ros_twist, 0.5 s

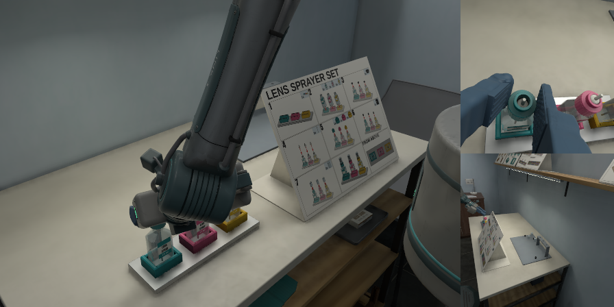R 463 412 125, 71 -26 -65, -35 -94 0, 27. Base. Camera 2 714 532, 61 -63 -48, -72 -70 -1

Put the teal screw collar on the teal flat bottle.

twist: {linear: {x: -0.001, y: 0.001, z: -0.003}, angular: {x: 0.00, y: 0.00, z: 0.00}}
gripper: {position: 0.039}
cmd_vel: {linear: {x: 0.000, y: 0.000}, angular: {z: 0.000}}
